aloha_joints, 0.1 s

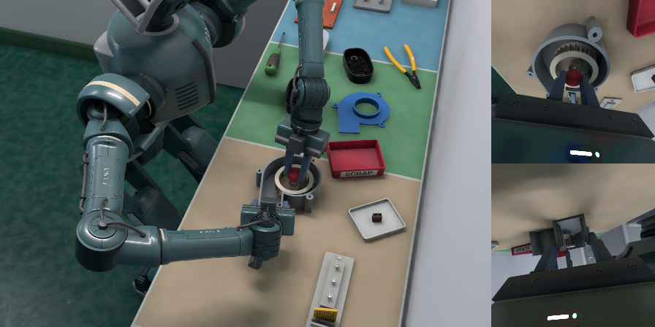R joints 97 62 -111 103 -32 65 -92, 388 -164 46, -28 77 -57, -94 -34 0, 58. L joints 132 0 -133 98 -29 39 142, 406 -67 67, -2 -30 -95, 100 -5 0, 27. Torso joints 258. Base. Camera 685 -856 1062, -30 58 -76, 90 44 -2
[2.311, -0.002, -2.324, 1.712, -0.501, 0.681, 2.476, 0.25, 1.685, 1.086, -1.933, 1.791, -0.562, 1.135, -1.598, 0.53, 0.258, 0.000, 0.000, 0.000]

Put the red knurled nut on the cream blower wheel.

[2.311, -0.002, -2.324, 1.712, -0.501, 0.681, 2.476, 0.19, 1.685, 1.086, -1.933, 1.791, -0.562, 1.135, -1.597, 0.47, 0.258, 0.000, 0.000, 0.000]
